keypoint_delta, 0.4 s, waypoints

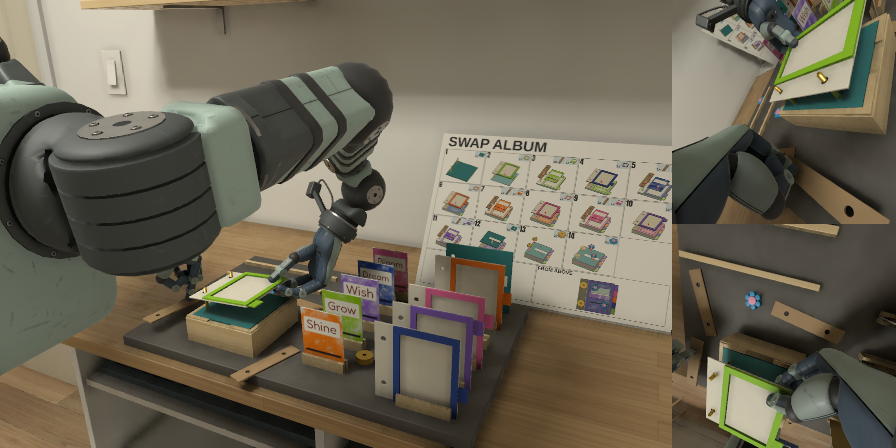R -107 377 815, -88 21 -42, 19 98 9, 0, tips 13 34 104, 18 44 105, 4 44 105, -10 40 102. L -267 422 867, 0 100 1, -84 1 -54, 0, tips 17 -37 67, 14 -42 105, 5 -36 62, -8 -34 56. Base. Camera 470, -1 33 94, 100 3 0

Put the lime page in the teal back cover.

R496495501503512499506512499t499511496i499493497m499498499r500498499 L499500500500499500500499500t500500500i500502499m500500500r500500500 B500500500
